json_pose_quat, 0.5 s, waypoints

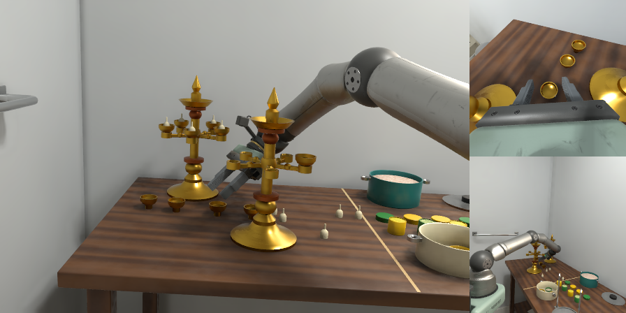R 736 -96 66, 20 74 -64, 97 -26 0, 58. Base. Camera -4 566 376, 71 -67 -23, -68 -73 5
{"arm": {"position": [0.736, -0.096, 0.066], "rotation": [0.257, -0.719, -0.551, -0.336], "gripper": 0.058}, "base": [0.000, 0.000, 0.000]}

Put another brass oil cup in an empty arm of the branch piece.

{"arm": {"position": [0.737, -0.096, 0.032]}}
